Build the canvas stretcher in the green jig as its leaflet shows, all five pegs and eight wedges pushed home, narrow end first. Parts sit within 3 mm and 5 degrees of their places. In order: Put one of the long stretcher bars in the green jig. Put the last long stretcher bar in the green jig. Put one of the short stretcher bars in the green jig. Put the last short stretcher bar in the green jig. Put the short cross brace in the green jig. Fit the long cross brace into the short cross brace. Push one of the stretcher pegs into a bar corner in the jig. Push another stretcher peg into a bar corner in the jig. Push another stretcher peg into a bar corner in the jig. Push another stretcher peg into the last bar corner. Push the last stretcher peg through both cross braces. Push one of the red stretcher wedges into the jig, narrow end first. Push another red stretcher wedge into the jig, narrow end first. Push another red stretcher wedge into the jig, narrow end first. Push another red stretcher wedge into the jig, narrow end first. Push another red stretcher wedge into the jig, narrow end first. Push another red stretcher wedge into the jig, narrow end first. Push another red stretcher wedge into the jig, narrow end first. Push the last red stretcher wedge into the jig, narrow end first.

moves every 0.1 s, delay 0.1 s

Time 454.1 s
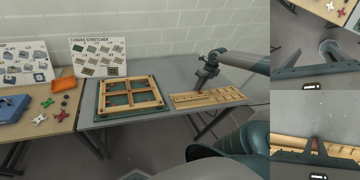C546 R613641389500600500598500520020e646555312 L371569250500600500575500566128e340542182 E475546

R502485488500501500500
R504491478500501500512
R505496473500502500500
R505498474
R503499483
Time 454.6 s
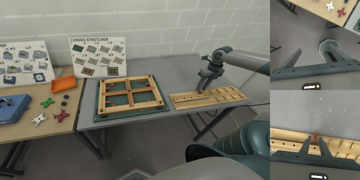C546 R614637382500600500598500518037e649555307 L371569250500600500575500566128e340542182 E475546

hold
R500499497
hold
hold
hold
hold
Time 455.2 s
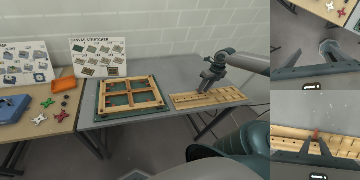C546 R615637379500600500598500518037e650555303 L371569251500600500575500566128e340542182 E475546

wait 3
R500504499
R500509499
R500513499
R500512499
R500508499
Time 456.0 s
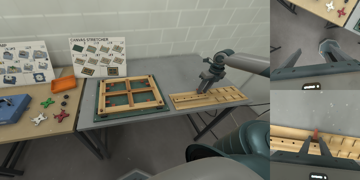C546 R615640379500600500598500518037e650555304 L371569251500600500575500566128e340542182 E475546

hold
hold
hold
R500499499500500500482
hold
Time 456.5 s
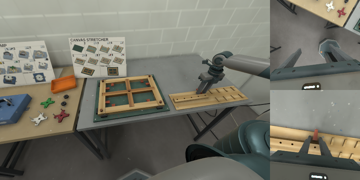C546 R615642379500600500598500518037e650555304 L371569251500600500575500566128e340542182 E475546

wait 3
R500499499500500500497
hold
hold
R500484499
R499469499
R492459499500503501500
R483462497500508502500
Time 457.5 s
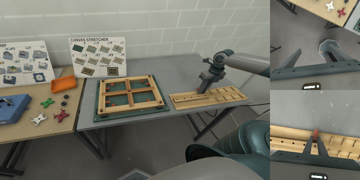C546 R615638379500600500598500518022e650555303 L371569251500600500575500566128e340542182 E475546

R464473495499517504500
R448485494498525505500
R435494493497530506500
R431498492497532507500
R430499491496533507500
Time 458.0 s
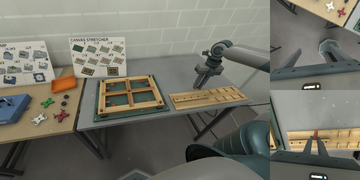C546 R599627378495600499600505492022e649554307 L371569251500600500575500566128e340542182 E475546

R431499491495534507500
R431499492494533507500
R431498492494533508500e481498530 Le500501501
R431499492493533507500e479497531
R431498492493533507500e477497532
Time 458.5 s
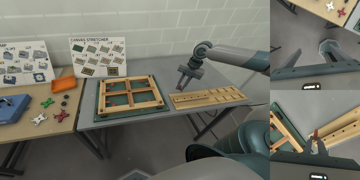C546 R569627374484599497583512445022e642554319 L371569251500600500575500566128e340542182 E475546

R430498491492533507500e474498532
R431498491491532507500e472498533
R431498492490532507500e468498535
R433500492490531506500
R439507493491528506500
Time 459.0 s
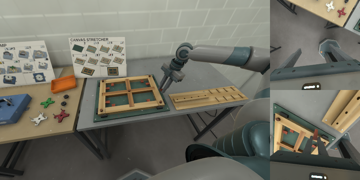C546 R539627371473596496546509411022e631553333 L371569250500600500575500566128e340542182 E475546

R449514493492524505500
R467521495495516504500
R483524497497508502500
R495518499
R499509499500501501500
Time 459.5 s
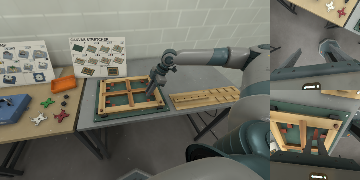C546 R519633369467594495515500401022e621555343 L371569250500600500575500566128e341542182 E475546

hold
hold
hold
hold
hold
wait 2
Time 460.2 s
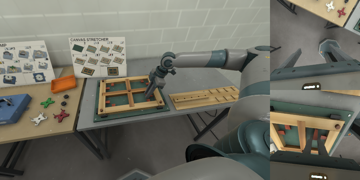C546 R519636369466594495515500401022e620556343 L371569250500600500575500566128e341542182 E475546

hold
R502499499
hold
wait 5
R505499499
R508499499
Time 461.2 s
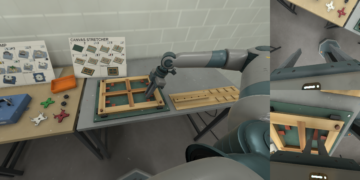C546 R519636369466594495515500401022e620556343 L371569250500600500575500566128e341542182 E475546

R508498499
R506497499
R503496499
R502496499
R501497500500500498500
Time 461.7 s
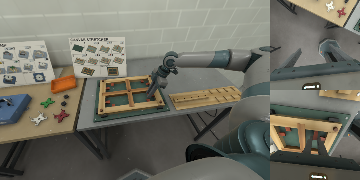C546 R521635369466594495515500401022e622556341 L371569250500600500575500566128e340542182 E475546

R502499500501500496500
R502501500501500492500
R502503499502501490500
R502504499502501488500e479493517
R502505500502501487500
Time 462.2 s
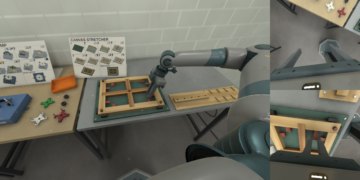C546 R522635369475597497514500401022e619555344 L371569250500600500575500566128e341542182 E475546

R504506500502501486500
R505506500502501486500
R504505500
hold
R502500500
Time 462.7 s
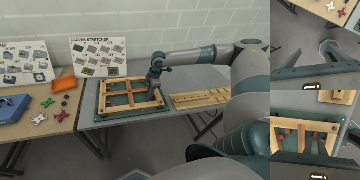C546 R523638369492600499513500401022e610553351 L371569250500600500575500566128e341542182 E475546

hold
hold
hold
R503501499500501496500
R506503500501501492500
R509503500
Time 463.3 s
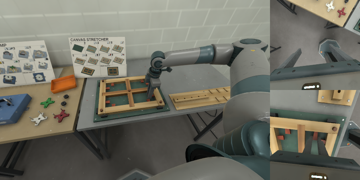C546 R523638369493600499513500401022e609553351 L371569250500600500575500566128e341542182 E475546

R509501500
R508500499500499499500
R507499499500498500500
R506499499500497500500
R505499499500496500500
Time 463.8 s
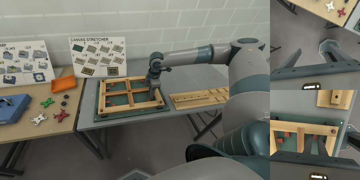C546 R526639369500600500513500401022e608553352 L371569250500600500575500566128e341542182 E475546

hold
R503500500
hold
hold
R502499500500500499510
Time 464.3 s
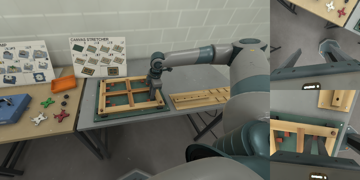C546 R527639369499600500517500401022e609553351 L371569250500600500575500566128e341542182 E475546

R502499500500500499508
hold
R501500499
hold
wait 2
R501483499
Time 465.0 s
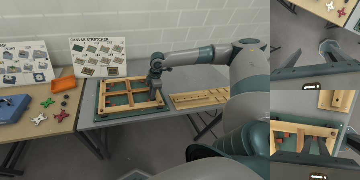C546 R528639369500600500517500401030e609553352 L371569250500600500575500566128e341542182 E475546

R502468499500499500503
R507457500501497500500
R516459500500494500508e516482489
R535467501500488500500
R552476502500482500508
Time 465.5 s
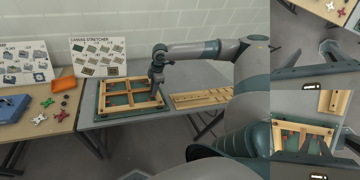C546 R530627369500600501520501402039e612548349 L371569250500600500575500566128e341542182 E475546

R564482502500478500500
R568485503500476500507
R569487503500476500500
R568488503500476499508
R568487503500476499500
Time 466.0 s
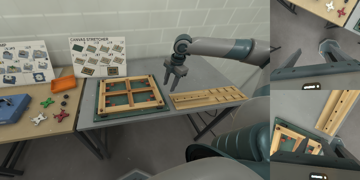C546 R555618371499600501549501413054e631549333 L371569250500600500575500566128e340542182 E475546

R567487502500476499507
R568487503500476499500
R568487502500475499508
R568487503500475499500
R565487502500476499503
